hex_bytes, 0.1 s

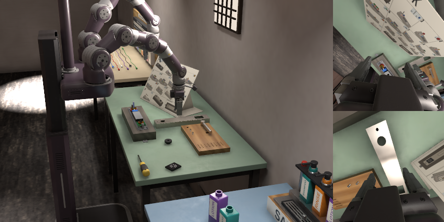R 63 848 2108, -1 100 0, -10 0 100, 79. L -79 624 2364, 0 100 -1, 88 0 -47, 94. Base. Camera 938, 0 38 93, 100 0 0

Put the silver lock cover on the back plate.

7BF8168437FD7F67872A3800800800800800800000800800800
